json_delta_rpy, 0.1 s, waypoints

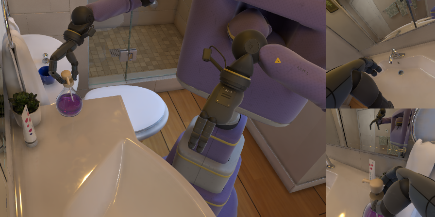R 360 -490 146, 36 49 -79, 82 -57 2, 24, tips 16 19 105, 26 58 107, 7 58 107. L 477 -22 321, 0 0 -100, -100 0 0, 83, tips 17 11 104, 26 -92 107, 7 -92 107. Camera 969 12 858, -67 -19 -72, -42 89 15

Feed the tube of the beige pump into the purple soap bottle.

{"right": {"position": {"x": 0.2, "y": 0.2, "z": 2.1}, "rotation": {"roll": -2.0, "pitch": -8.4, "yaw": 0.2}, "grip": 0.11, "thumb": {"thumb_x": -1.0, "thumb_y": 18.0, "thumb_z": -5.0}, "index": {"index_x": 0.0, "index_y": -13.0, "index_z": -5.0}, "middle": {"middle_x": 0.0, "middle_y": -7.2, "middle_z": -2.0}}, "left": {"position": {"x": -0.3, "y": 0.1, "z": 0.3}, "rotation": {"roll": -0.1, "pitch": -0.1, "yaw": 0.0}}}
